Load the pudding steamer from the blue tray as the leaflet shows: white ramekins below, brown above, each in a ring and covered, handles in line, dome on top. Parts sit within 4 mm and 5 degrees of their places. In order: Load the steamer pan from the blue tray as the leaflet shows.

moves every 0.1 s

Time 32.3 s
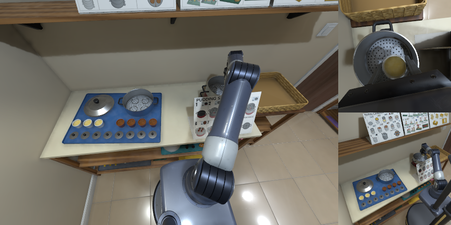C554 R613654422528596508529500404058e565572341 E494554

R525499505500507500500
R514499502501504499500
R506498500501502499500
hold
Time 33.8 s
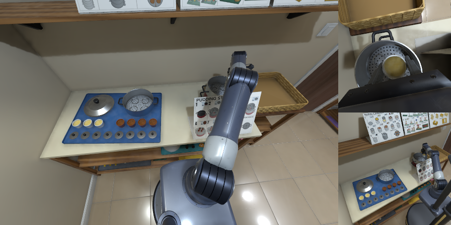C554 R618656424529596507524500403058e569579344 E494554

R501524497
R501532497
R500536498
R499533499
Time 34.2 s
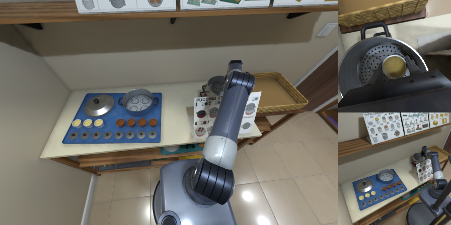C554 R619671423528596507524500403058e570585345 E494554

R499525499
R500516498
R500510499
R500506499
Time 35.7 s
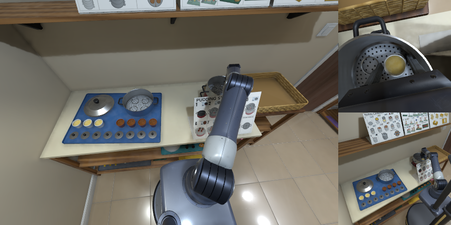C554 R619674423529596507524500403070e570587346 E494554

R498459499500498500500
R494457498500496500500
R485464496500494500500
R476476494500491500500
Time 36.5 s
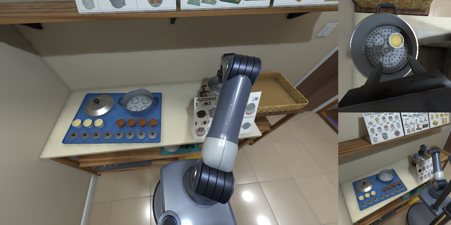C554 R597654418526595514549499413070e559562337 E494554

R445502486500485501500
R446502486500485501500
R446503486500484500500
R446504486500484500500
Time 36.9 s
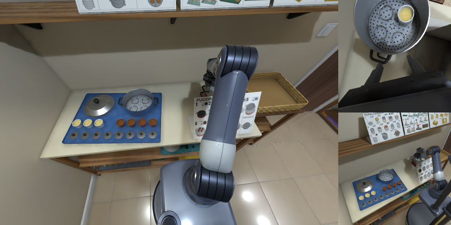C554 R573656413522595520568499427070e548552332 E494554

R445505486500485501500
R446505486500485501500
R447505487500485500500
R447505487500485500500
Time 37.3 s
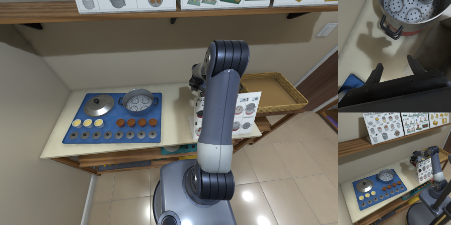C554 R549658407517595525583500444070e538548328 E494554

R446506486500485501500
R446506486500484501500
R447505486500484501500
R446505486500484500500
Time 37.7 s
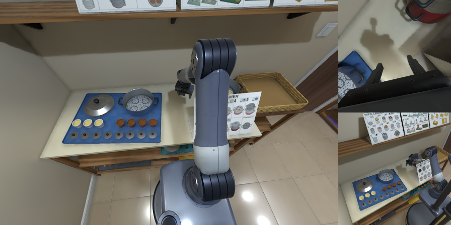C554 R526661402510595528594500465070e528546326 E494554

R446506486500485500500
R446506486500485501500
R446506486499484501500
R446505486500484500500
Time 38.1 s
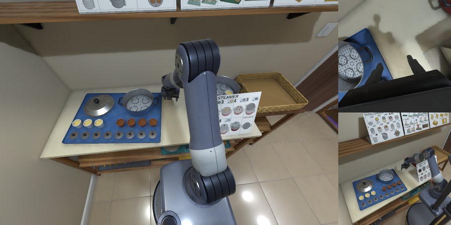C554 R502664396504596529599500488070e518546324 E494554

R446505486500485500500
R447505486500485501500
R447506486500484501500
R448506486500484501500
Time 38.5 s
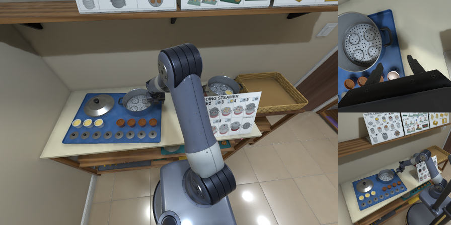C554 R478667390497596529599499511070e507549322 E494554

R446505485500484501500
R447505485500485500500
R446506485500485500500
R447506486500485501500
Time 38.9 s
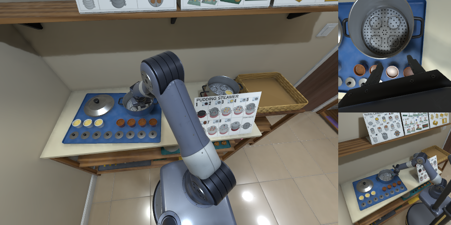C554 R454669384491596528594499534070e496553320 E494554

R448505486500484501500
R448505486500484501500
R447505485500485501500
R447507485500485500500
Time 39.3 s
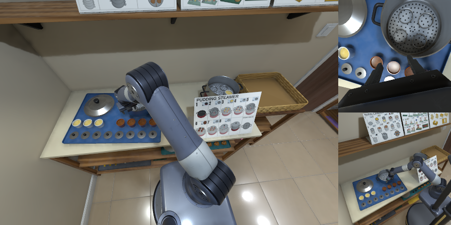C554 R431672378484596525583500555070e485560318 E494554

R449511486500484500500
R453516487500484501500
R461519489500487501500
R470519491500490501500
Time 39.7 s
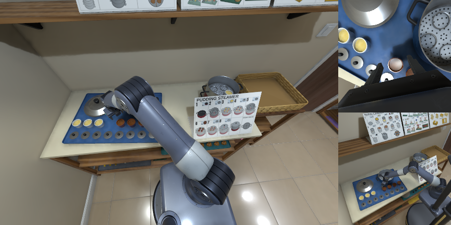C554 R410679372479596520569500572070e475572317 E494554

R480514494500492501500
R489508496500495501500
R496503498
hold
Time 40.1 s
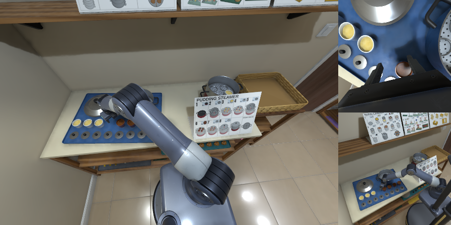C554 R404684371477596518563500578070e471578318 E494554

R501500499500500500500
hold
B500501500
B500509500
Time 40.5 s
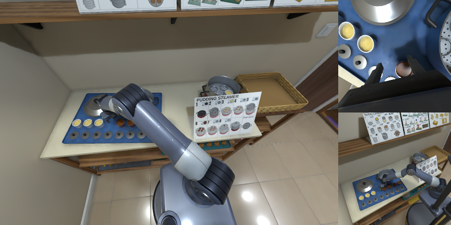C554 R404684371477596518563500578070e471578318 E494554

B500524500
B501539500
R498500499 B501549500
B501550500
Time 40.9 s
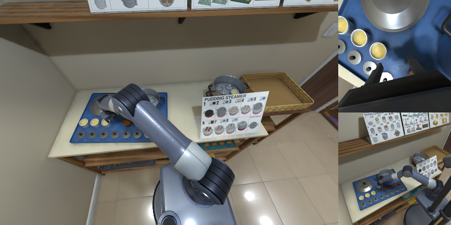C554 R404684370477596518563500578070e471578317 E494554

B501545500
B501533500
B500518500
hold
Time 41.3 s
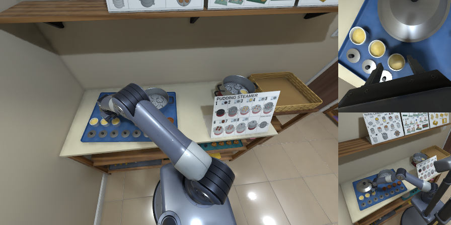C554 R405684371477596518563500578070e473577318 E494554

hold
hold
hold
hold
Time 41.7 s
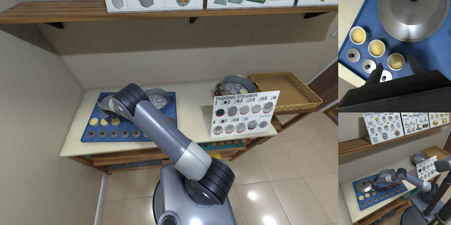C554 R404684371477596518563500578070e471578318 E494554

hold
R501503499
R501508499
R501516499
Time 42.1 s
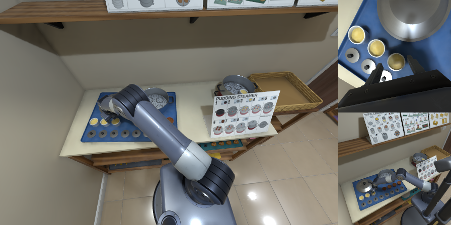C554 R404686370477596518563500578070e471579318 E494554

R501522500
R501523500
R501519500
R501513499
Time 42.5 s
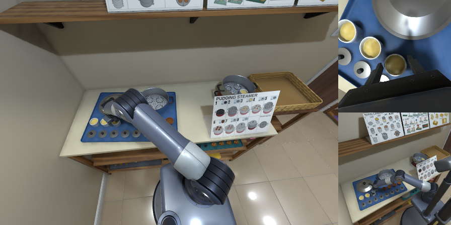C554 R404695371477596518563500578070e469586319 E494554

R500508499
R500503499
hold
hold
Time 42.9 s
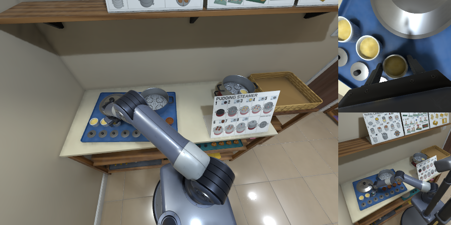C554 R404698371477596518563500578070e468587320 E494554

R501499499501500500460
R501499500500500500460
R501498500500500500460
R501499500500500500490
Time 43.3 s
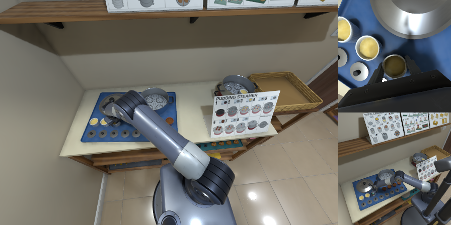C554 R404698371477596519563500578058e468587320 E494554

R501499499500500501490
R501499499500500501490
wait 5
R501499499
R502499499
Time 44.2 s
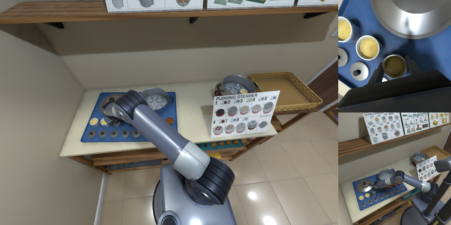C554 R404698371477595519563500578058e468587320 E494554

hold
hold
hold
R501494499
R502487499
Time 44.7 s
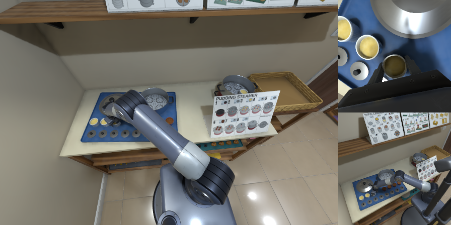C554 R404697370477595518563500578058e469586320 E494554

R502476500
R503468500500501500500
R508463502500504500500
R517465503500506499500
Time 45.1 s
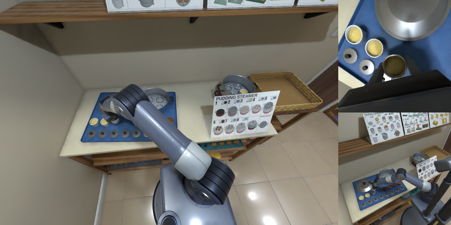C554 R406685371477595519565500576058e472577318 E494554

R531473507500508500500
R543481510500510500500
R550487512500511500500
R552489513500511500500
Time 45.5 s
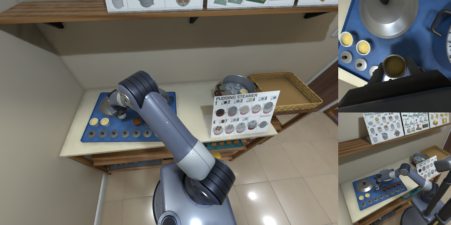C554 R422676375480595522575500566058e481565318 E494554

R553490513500512500500
R554490512500512499500
R554491512500511499500
R554491513500511500500
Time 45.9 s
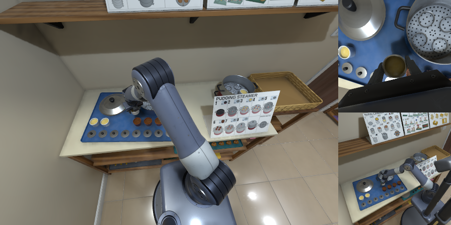C554 R445673381484595525585500552058e492556320 E494554

R554492513500512500500
R555492513500512500500
R554492512500511499500
R554492512500511499500
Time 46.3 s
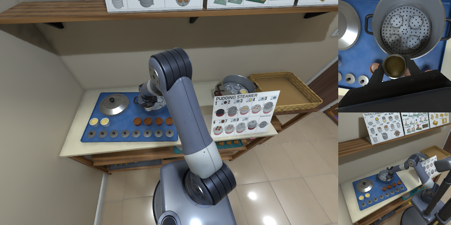C554 R469670387489596527593501537058e504550322 E494554

R554492512500512500500
R554493513501512500500
R555492513501511500500
R554493512500511499500
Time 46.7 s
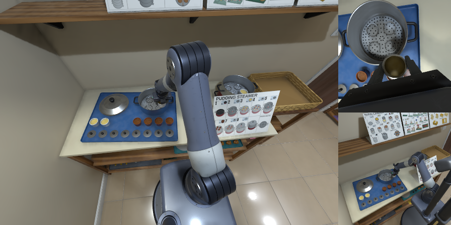C554 R492667392493595529598501520058e515547323 E494554

R554492512500512499500
R554492512500512500500
R553493512500511500500
R553493512500511500500
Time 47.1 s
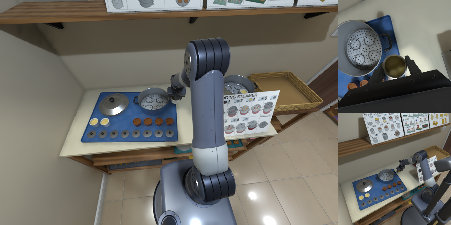C554 R515664398499595530600501503058e526545325 E494554

R554492512500512500500
R554492512500512499500
R553493512500511499500
R554493512500511500500
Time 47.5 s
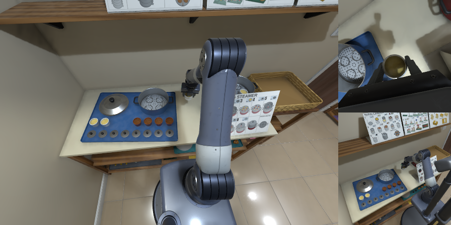C554 R539661404504596529599500485058e536546326 E494554

R554493512501512500500
R553493512501512499500
R553492512500511499500
R554492512500511500500
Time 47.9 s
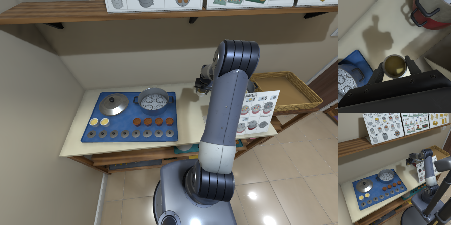C554 R562658409509595528595500468058e546548328 E494554

R554493512500512500500
R553493511500512500500
R553493511500511499500
R553493511501511499500
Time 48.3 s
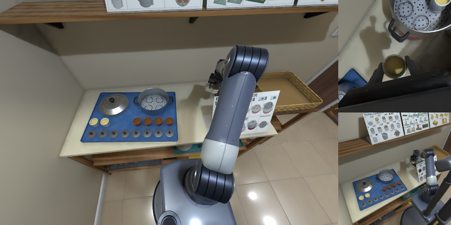C554 R585655415514596526588500452058e556554331 E494554

R553494512501511500500
R554495512500512500500
R553497512500512500500
R551498511501511499500
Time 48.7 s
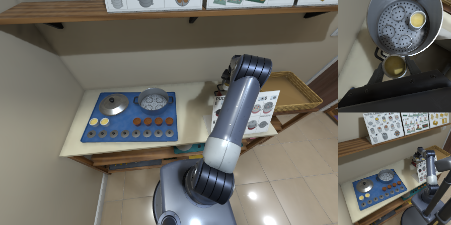C554 R609654420518596523578501437058e567564336 E494554

R545498509501509499500
R536498507500508499500
R524499505500505500500
R514499503501503500500
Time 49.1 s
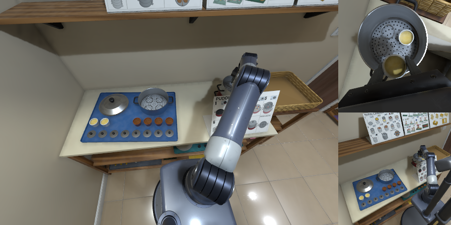C554 R625654424521596521570500429058e574575339 E494554

R507498500
hold
hold
hold
hold
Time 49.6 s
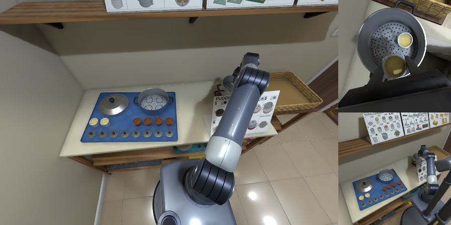C554 R627654424521595521569501428058e575576339 E494554

hold
R498498500
hold
R499499499
hold
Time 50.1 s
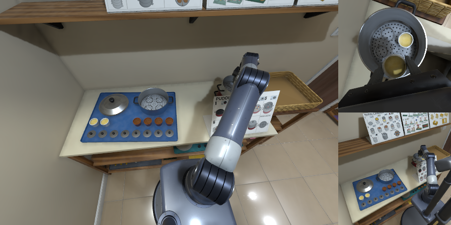C554 R626654424521595521569501428058e575577339 E494554

hold
R500502498
R500508498
R500516498
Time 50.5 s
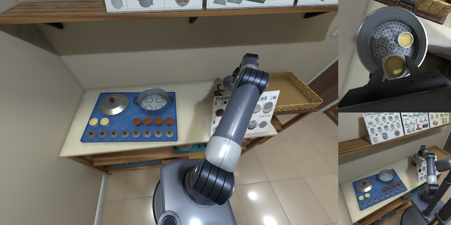C554 R626656424521595521569501428058e575577340 E494554

R500524498
R500532498
R499535498
R499532498
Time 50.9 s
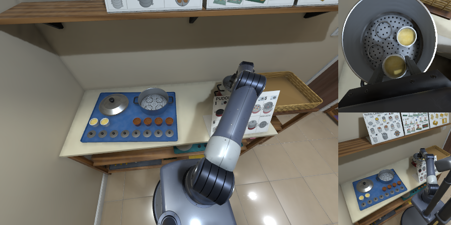C554 R626669424521595521569501428058e577583342 E494554

R499525498
R500516499
R500510499
R500505499
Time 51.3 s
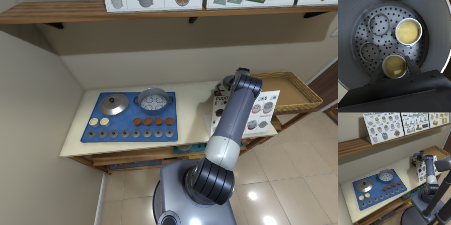C554 R626678424521595521569501428058e577587343 E494554

R500503499500500500512
hold
R499500499
hold
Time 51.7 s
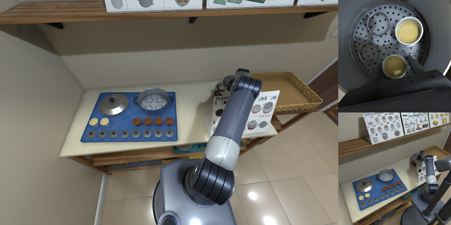C554 R626679424521595521569501428070e577588343 E494554

hold
hold
R500494499
R500487499
R500477499
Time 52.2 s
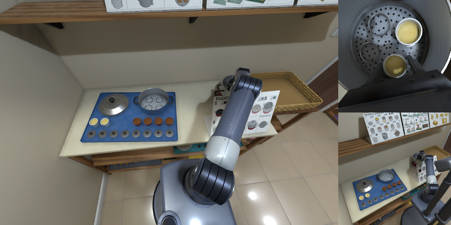C554 R626677424521595521569501428070e577587343 E494554

R499467499
R497459498500499500500
R495457498500497500500
R487465497500495500500
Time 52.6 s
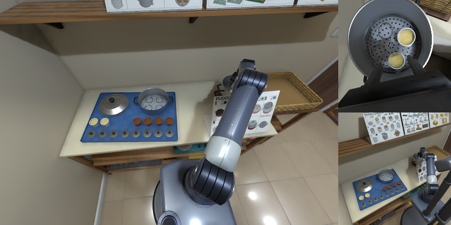C554 R625661423521595522571501429070e575578340 E494554

R477476495500493500500
R465488491500491500500
R455497489499489500500
R449501488499488500500
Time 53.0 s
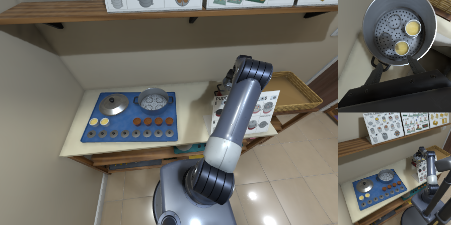C554 R611655420518595524580500439070e568565336 E494554

R447503487500488500500
R447504487500488500500
R447504487500488500500
R447505487500488501500
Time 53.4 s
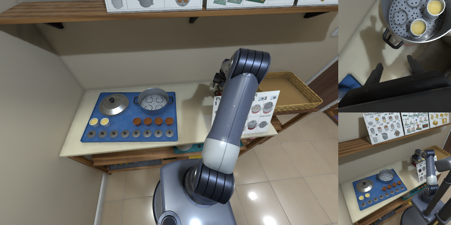C554 R588657415514595527589500455070e558555332 E494554

R447505487500488501500
R448505487500488500500
R447505487500487500500
R447505487500488500500
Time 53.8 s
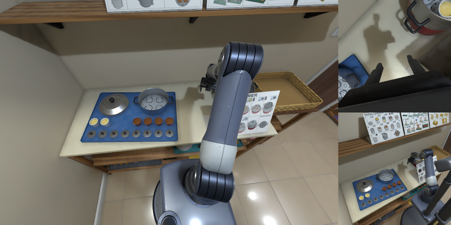C554 R565659410508595529596500473070e548549329 E494554

R447506487500488501500
R448505487500488501500
R448505487499488500500
R446505487499487500500
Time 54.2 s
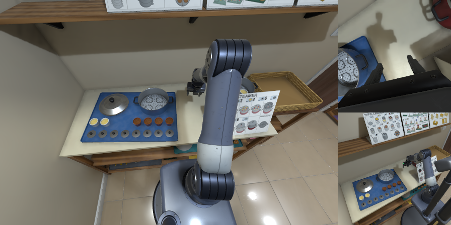C554 R542662405503595530600500490070e538547327 E494554

R447505488500487501500
R448506487500488501500
R447506486500488500500
R447505487500488500500
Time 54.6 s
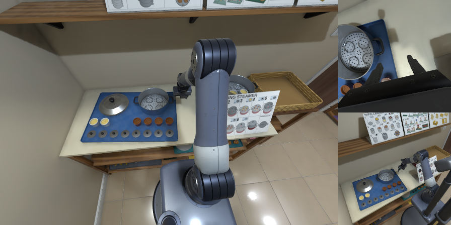C554 R519665400498596530600500509070e528546326 E494554

R447505487500488501500
R447506486500488501500
R447506486500487501500
R447505487500487500500
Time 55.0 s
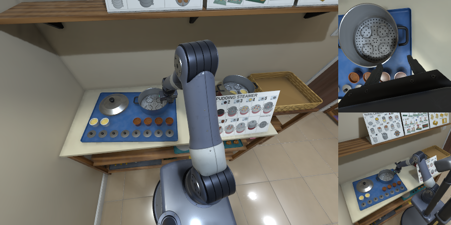C554 R495667394492596529596500528070e517547325 E494554

R448505487500488500500
R448506486500488501500
R448505487500488501500
R447505487500488500500
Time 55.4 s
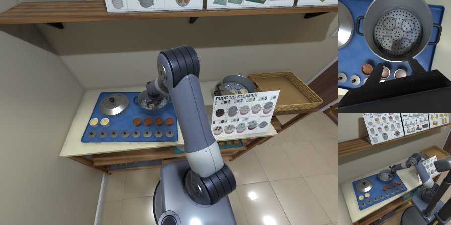C554 R472670389487596527590500544070e506551324 E494554

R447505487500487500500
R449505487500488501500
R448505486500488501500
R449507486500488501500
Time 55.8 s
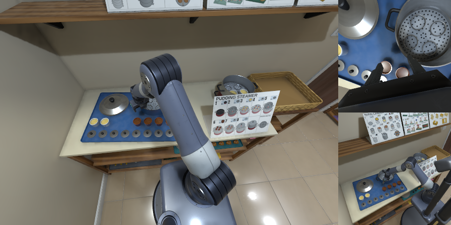C554 R449673383483596524580500560070e495556322 E494554

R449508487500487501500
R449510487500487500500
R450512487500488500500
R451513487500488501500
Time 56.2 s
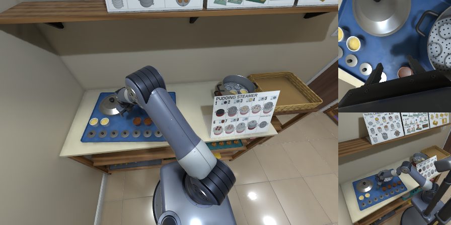C554 R426678378479596520567499574070e483565321 E494554

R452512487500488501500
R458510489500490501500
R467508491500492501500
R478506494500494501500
